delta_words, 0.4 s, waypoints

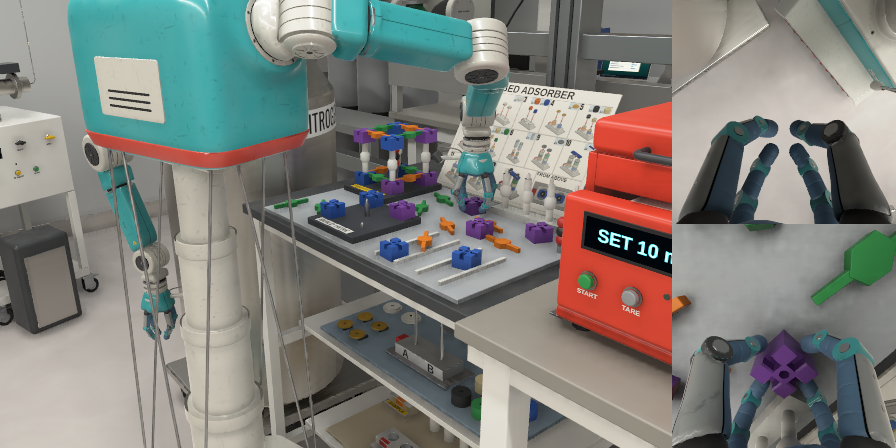R 299 471 1414, 0 100 0, 92 0 40, 46, tips 0 -30 123, 30 0 123, 0 30 123, -30 0 123. L -489 829 1508, 0 100 0, 76 0 -64, 20, tips 0 17 123, 17 0 123, 0 -17 123, -17 0 123. Base. Camera 1361, -1 34 94, 100 4 0

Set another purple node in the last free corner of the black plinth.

R left 1 down 3 close 5t500504500i496500500m500496500r504500500 L right 0 close 1t500500500i500500500m500500500r500500500 B500500500
